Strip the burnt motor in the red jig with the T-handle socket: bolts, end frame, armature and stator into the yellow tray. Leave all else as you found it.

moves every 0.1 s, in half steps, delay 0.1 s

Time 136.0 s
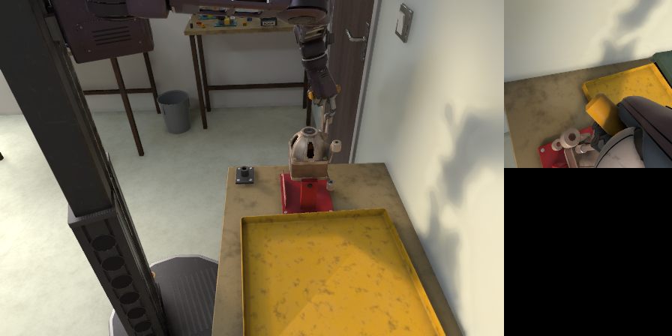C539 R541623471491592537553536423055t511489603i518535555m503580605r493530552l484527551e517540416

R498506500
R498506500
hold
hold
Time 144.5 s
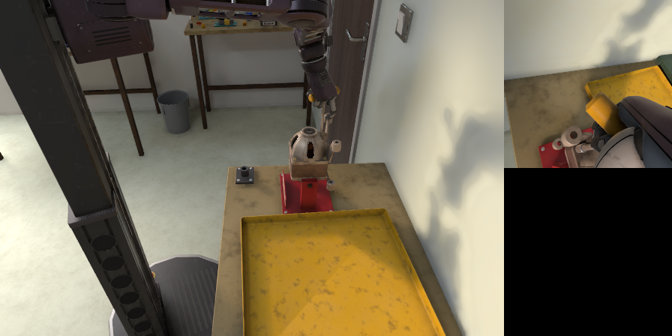C539 R540624470490592537556536425055t511489603i518535555m503580605r493530552l484527551e517541416

R492498501500470500500
R487498498500442500500e505482483
R483498495500418500500
R480498491500400500500
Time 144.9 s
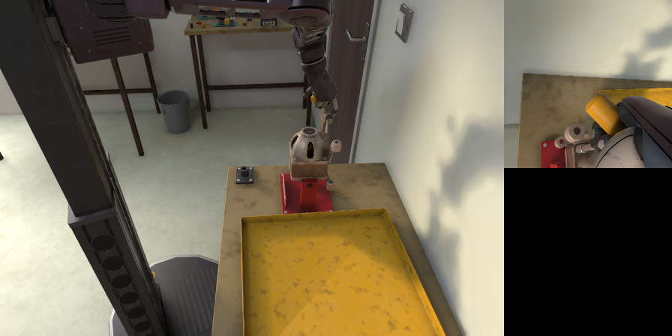C539 R538624470476592530580536453055t511489603i518535555m503580605r493530552l484527551e518538412

R480498489500392500500
R483498485500386500500e502498453
R487498482500384500500e501498459
R493498481500390500500e501494473
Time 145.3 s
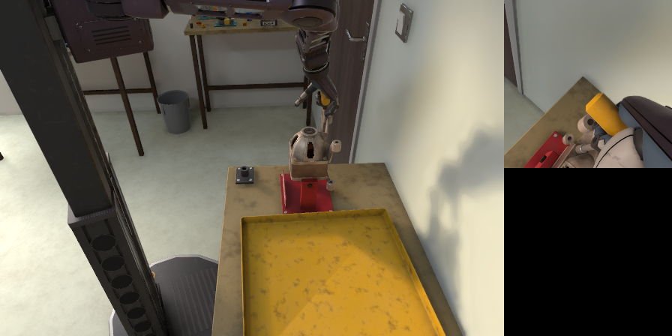C539 R534624465461592503589536527055t511489603i518535555m503580605r493530552l484527551e519537403

R497498482500394500500
R501496484500396500500
R504496485500398498500e495532483
R505498483500398498500
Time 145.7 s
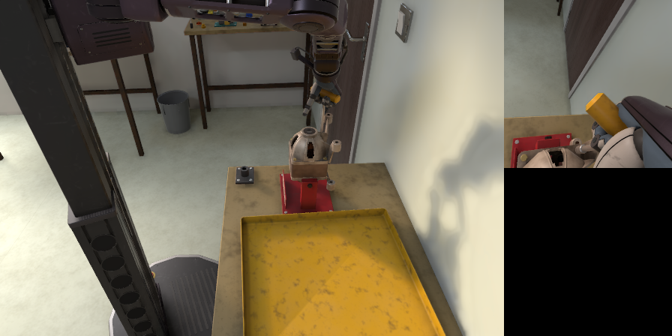C539 R535624461471592475546536581055t511489603i518535555m503580605r493530552l484527551e518540399

R509500484500392500500
R512500488500386500500
R515498493500384500500
R518498497500384498500e496514558
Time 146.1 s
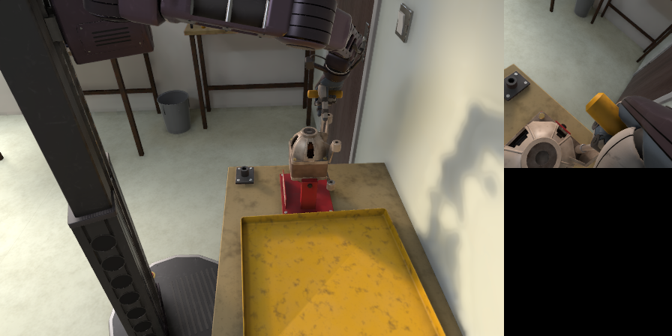C539 R539624457497592462473536589055t511489603i518535555m503580605r493530552l484527551e517547404

R518498501500384498500e495506568
R517498505500382498500e492504570
R516498509500384498500e490498571
R516498511500384498500e490496569
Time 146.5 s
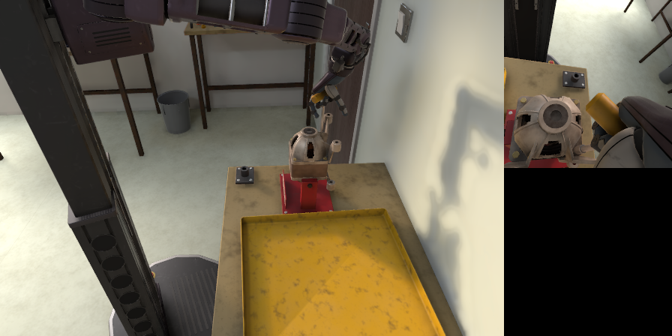C539 R544624458527592473415536538055t511489603i518535555m503580605r493530552l484527551e515548418

R513496516500384498500e489494557
R510496521500382498500e491494544
R506498521500384498500e495490527
R499498520500388500500e500490512
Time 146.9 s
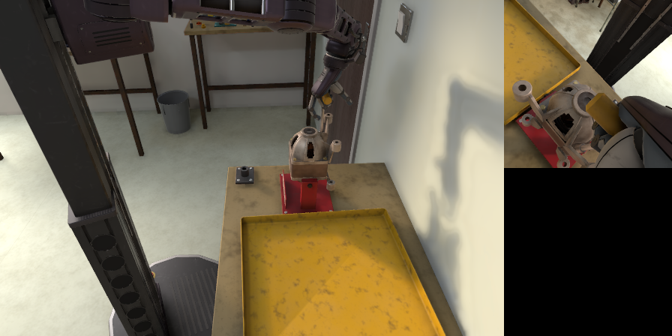C539 R548624463539592503416536460055t511489603i518535555m503580605r493530552l484527551e513546427

R496498521500398500500e503484504
R495498517500416500500
R494498511500440498500
R495496507500466500500
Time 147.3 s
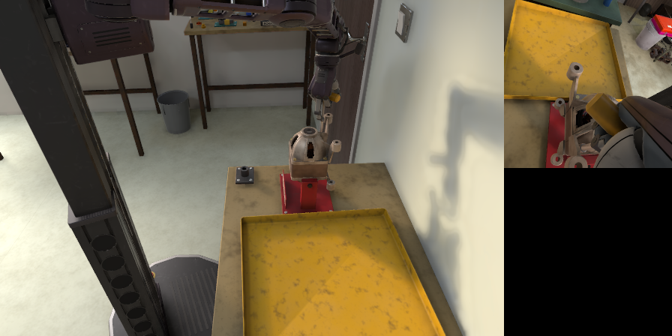C539 R547624467530592525455536419055t511489603i518535555m503580605r493530552l484527551e514543427

R496492503500486500500
R496492503
R496492501
R496492501
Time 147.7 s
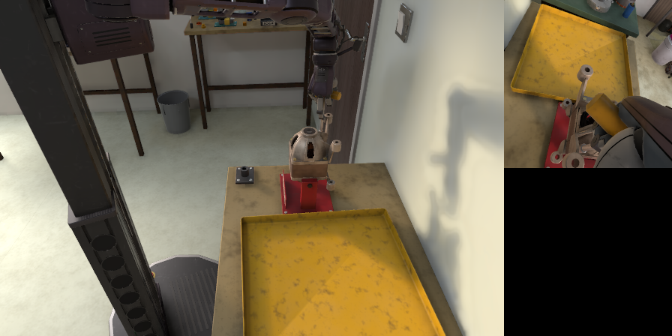C539 R547623467528592526460536416055t511489603i518535555m503580605r493530552l484527551e515542426

R498494500
hold
hold
hold
R498498498500514500500
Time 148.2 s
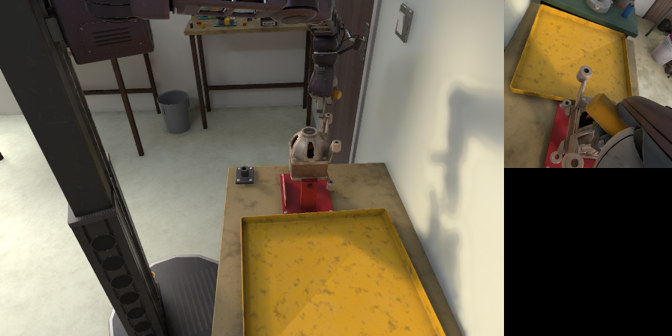C539 R547622467528592526460536416055t511489603i518535555m503580605r493530552l484527551e515542426

R499498494500532500500
R498498490500558500500
R500498486500582500500e495510505
R497498482500600500500e498514502
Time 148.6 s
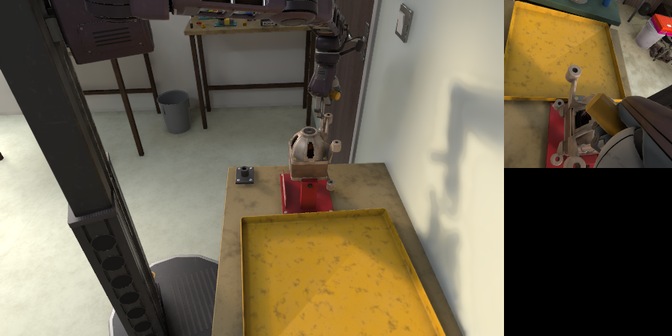C539 R547622465535592517436537433055t511489603i518535555m503580605r493530552l484527551e514544427

R495498483500610500500e498512490
R489500482500614500500e504508477
R487498482500616500500e510502464
R481498485500618500500e514496451
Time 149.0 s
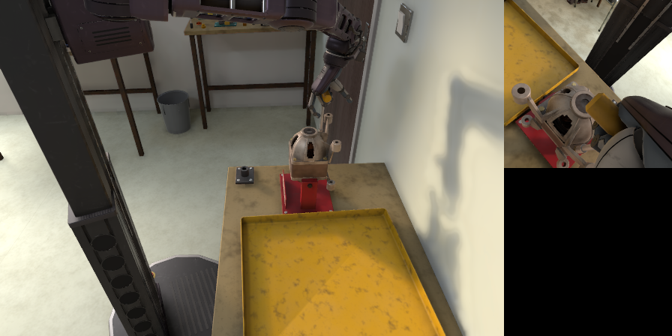C539 R546623460536592486407537501055t511489603i518535555m503580605r493530552l484527551e515546422

R480498489500614500500e513488443
R477498494500614500500
R475498498500616500500
R476498502500618500500e508476440
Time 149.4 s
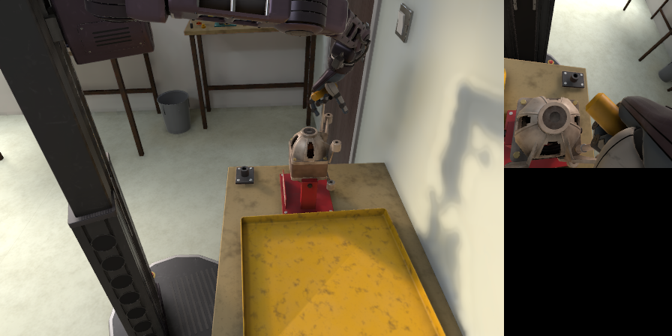C539 R542623457513592463440537571055t511489603i518535555m503580605r493530552l484527551e518543410

R477498506500616500500e506466452
R480498512502614500500e507462470
R480498516502612500500e506456489
R485496517502602500500e503448506
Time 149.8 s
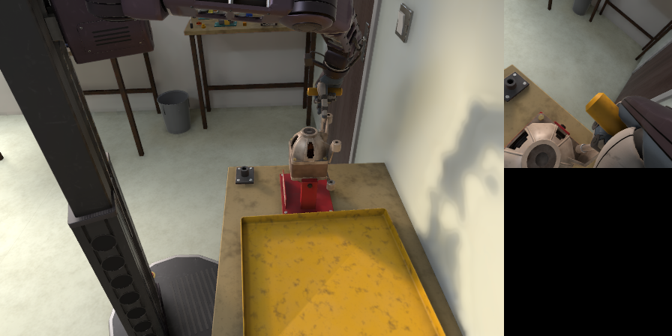C539 R537623459482592466513537592055t511489603i518535555m503580605r493530552l484527551e519535403

R489496518502594500500
R493498517500588500500e500462533
R495500517500588500500e500492512
R497498519500590500500
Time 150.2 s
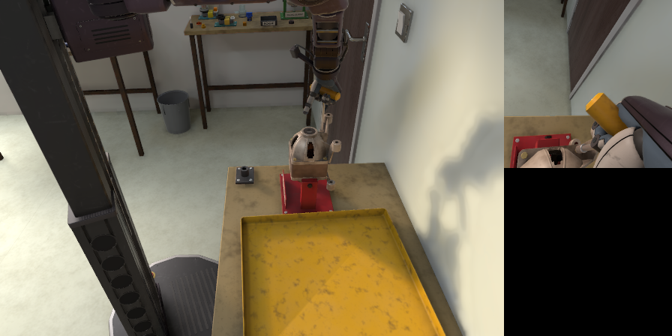C539 R534623463465592485568537564055t511489603i518535555m503580605r493530552l484527551e519528408

R501498518500598500500
R505498519500608500500
R510498521502616498500
R513498518502618498500
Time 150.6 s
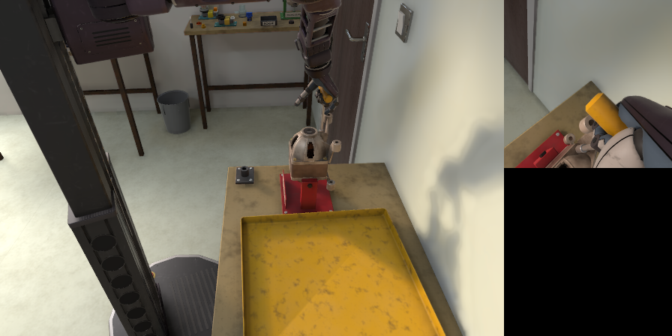C539 R535623467463592513593537501055t511489603i518535555m503580605r493530552l484527551e519529412

R514498512500612498500e495586485
R514498508500602500500e495576495
R516500497500582500500e495530517
R507498505500554498500e496504523
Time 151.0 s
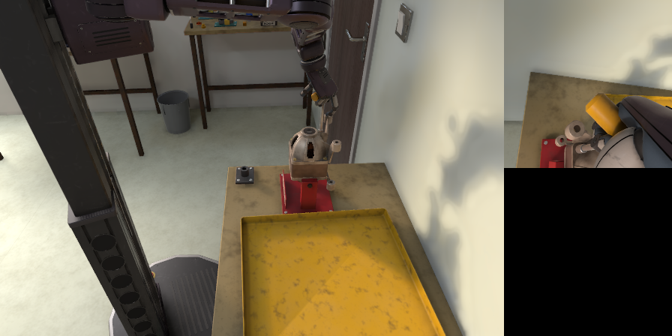C539 R540622470484592535566537435055t511489603i518535555m503580605r493530552l484527551e518540413

R501498504500530498500
hold
hold
hold
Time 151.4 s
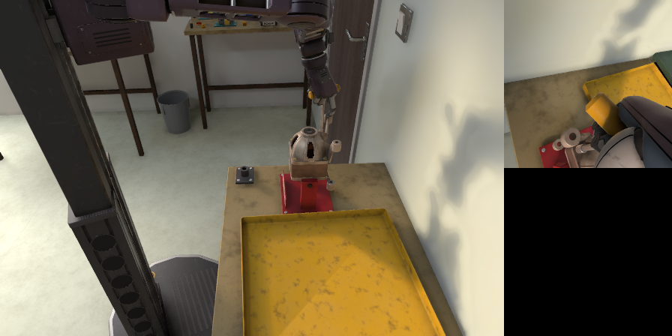C539 R541622471492592538553536423055t511489603i518535555m503580605r493530552l484527551e517541415

hold
hold
R498500500
hold
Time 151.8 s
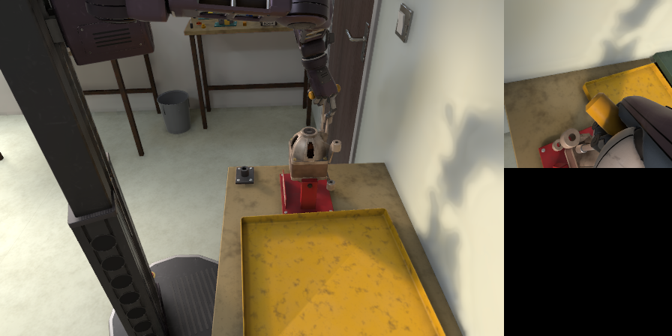C539 R541623470491592538553536423055t511489603i518535555m503580605r493530552l484527551e517541415

R496502501
R496504501
R496506503
R496504503
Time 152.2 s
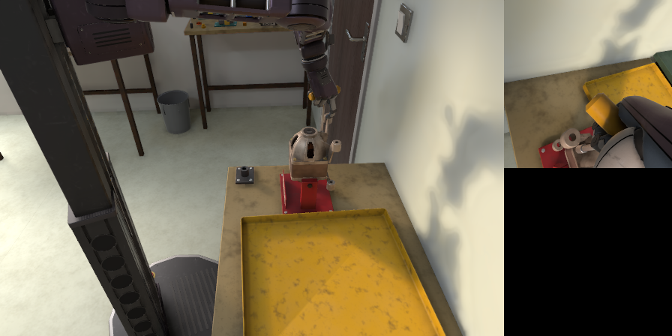C539 R541624470491592538553536423055t511489603i518535555m503580605r493530552l484527551e517542415

hold
hold
R494498501500486500500
R492498499500468500500
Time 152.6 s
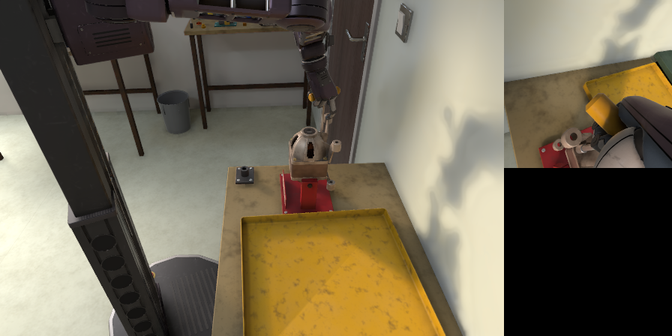C539 R541624471490592537556536425055t511489603i518535555m503580605r493530552l484527551e517542415

R486498498500442500500e504486479
R483498497500418500500e506480475
R481496493500398500500e506480466
R480498489498388500500e505484457
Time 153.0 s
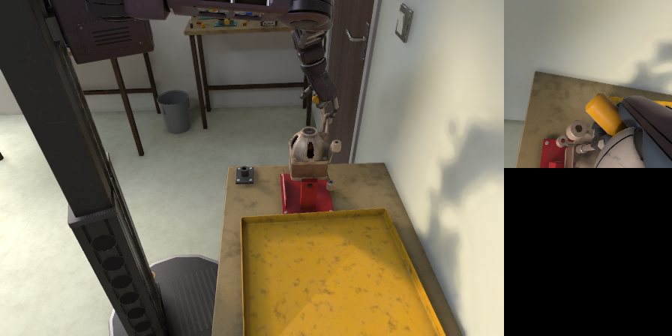C539 R537624469471592526587536467055t511489603i518535555m503580605r493530552l484527551e518539409

R483498485500386500500e504482463
R485498482500384500500
R489496482500386500500
R495498483500392500500
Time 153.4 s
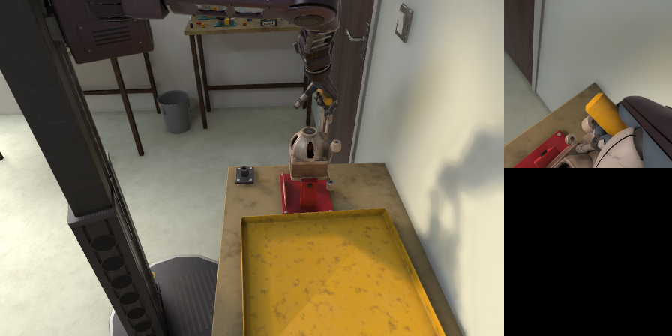C539 R534624464461592495582537543055t511489603i518535555m503580605r493530552l484527551e519536402

R501498484500398500500
R501498484500400498500e497532484
R505498483500398498500
R509498484500392500500
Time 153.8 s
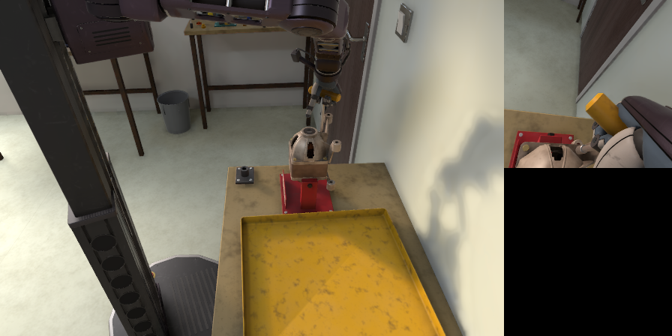C539 R536624460475592470531536588055t511489603i518535555m503580605r493530552l484527551e518541399

R512498488500388500500
R515498491500386500500
R517498495498384498500e495516556
R518498499500382498500e495506566
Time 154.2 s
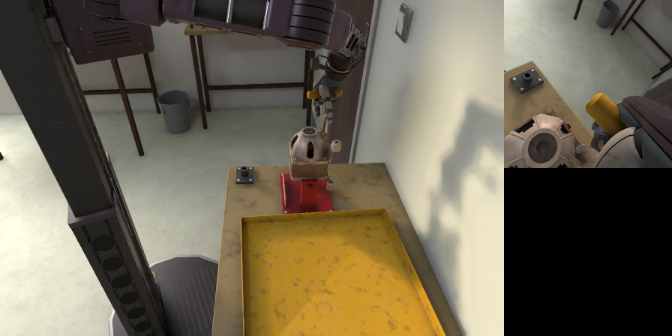C539 R540624457505592461457537582055t511489603i518535555m503580605r493530552l484527551e517547407

R517498503500380500500e491506568
R515498507500382500500e490500571
R517498513500382498500e487490567
R515496516500384498500e490492559
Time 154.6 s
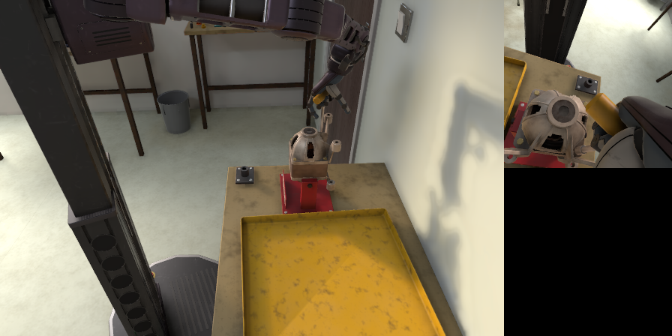C539 R545624459532592479409536520055t511489603i518535555m503580605r493530552l484527551e515547421

R509496519498382498500e491496544
R506498521498382500500e491494528
R502498522500386500500e498488514
R497498521500396500500e502484502
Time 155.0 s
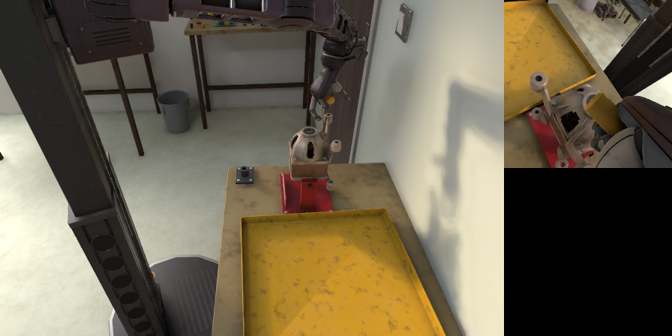C539 R548624464537592511426536444055t511489603i518535555m503580605r493530552l484527551e514545427

R495498517500412500500e504482497
R494498513500436500500e503488495
R495496507500462500500
R495494505
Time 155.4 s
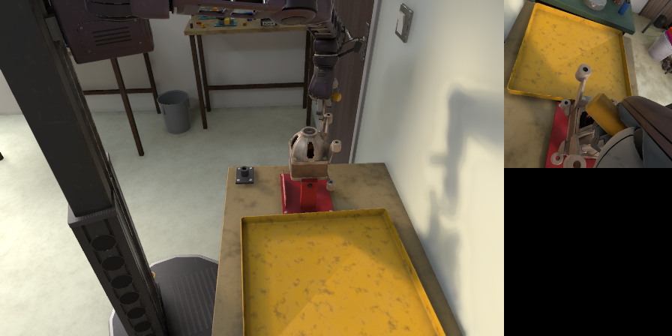C539 R547624467528592527462536415055t511489603i518535555m503580605r493530552l484527551e514543427

R496492501
R496490501500500500500
R498492500
R498494500
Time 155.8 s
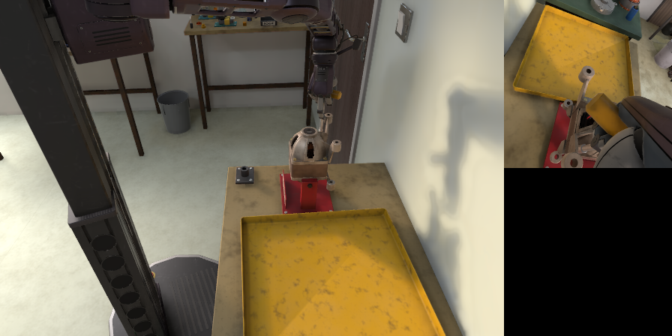C539 R547622467527592528463536415055t511489603i518535555m503580605r493530552l484527551e515541426

hold
hold
hold
R498492498500514500500
R499486496500530500500
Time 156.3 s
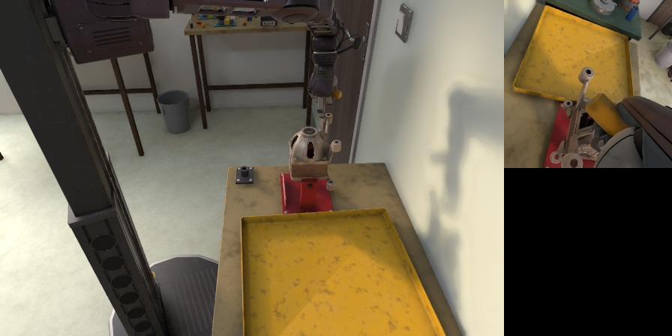C539 R547622467528592527462537415055t511489603i518535555m503580605r493530552l484527551e515541426

R501474492500556500500
R500464488500578500500e502480502
R497456482500596500500e505468495
R495454481500606500500e507470483
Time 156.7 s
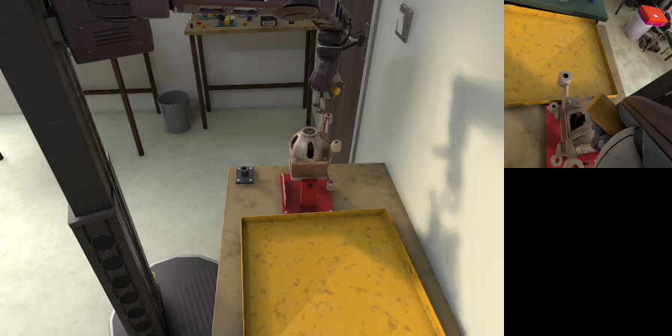C539 R548616464537592512428537441055t511489603i518535555m503580605r493530552l484527551e516537425

R490454479500612500500e511474470
R488456478500614500500e511464459
R483466471500612500500e513460445
R480476465500612500500e511472425
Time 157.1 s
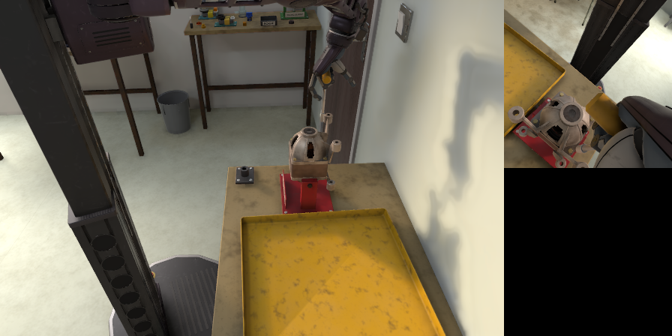C539 R546607459535592481408537514055t511489603i518535555m503580605r493530552l484527551e518530416

R477488459500612502500
R476494457500614502500
R474498458500614500500
R475498462500614500500e493484412
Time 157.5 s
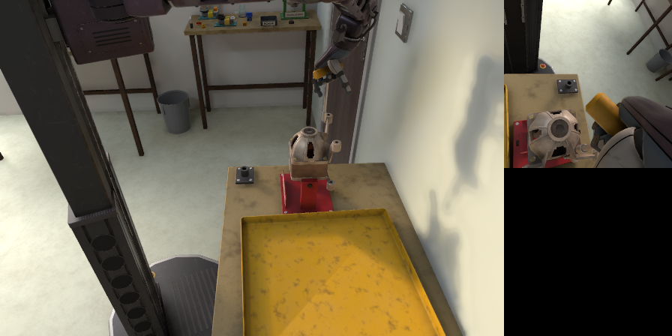C539 R541605449509592462448537577055t511489603i518535555m503580605r493530552l484527551e519526397

R476498468500612500500e487496411
R479498471500612500500e484502420
R482500477502612502500e482502428
R485504482502614502500e482506440
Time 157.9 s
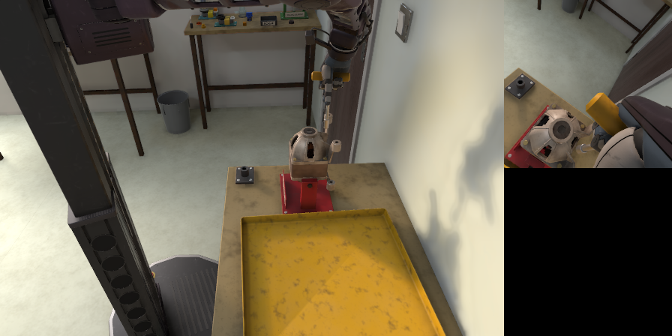C539 R536605442478592467522537590055t511489603i518535555m503580605r493530552l484527551e516525380

R491514493500614500500e487520458
R494522503500614500500e494532479
R500532512500614500500e503528504
R505540517500612500500
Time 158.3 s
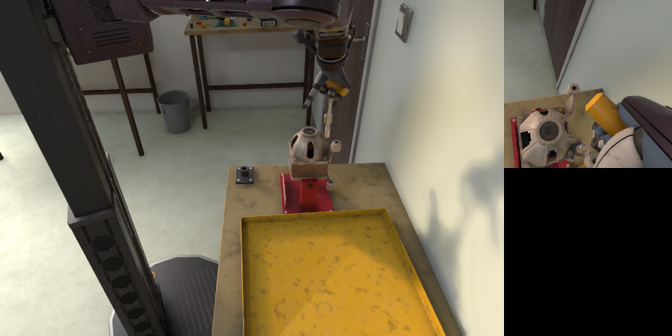C539 R534609441461592495582537545055t511489603i518535555m503580605r493530552l484527551e514530376

R507540519500604498500
R509534517500592498500
R506524511500568498500
R503514506500544498500e503514518
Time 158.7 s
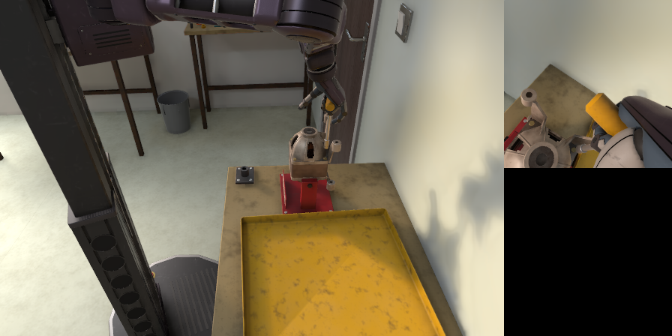C539 R536617446467592521591537480055t511489603i518535555m503580605r493530552l484527551e516537382

R500506502500522498500e502504512
hold
hold
R498498500500500500500
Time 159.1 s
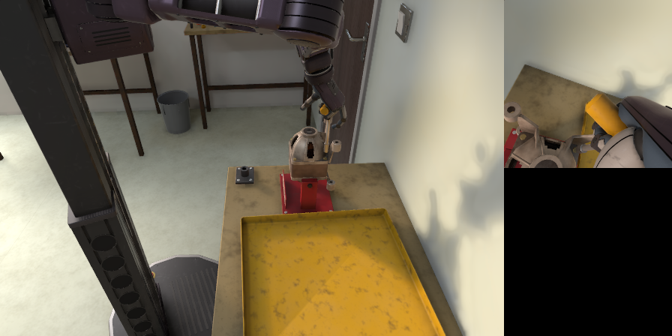C539 R537618446471592526587536467055t511489603i518535555m503580605r493530552l484527551e516538384

hold
R498502502
R496508503
R496516503
R496520501
